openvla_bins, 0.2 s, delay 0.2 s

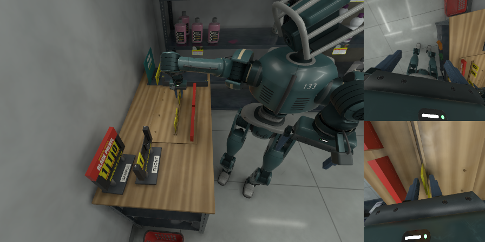R -19 -179 1181, 5 64 77, -100 -3 9, 26. L 341 97 477, 5 65 76, -87 -35 36, 110. Base. Camera 863, -5 -65 -76

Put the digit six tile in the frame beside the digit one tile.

128 128 128 128 128 128 0 128 128 128 128 128 128 255 128 128 128
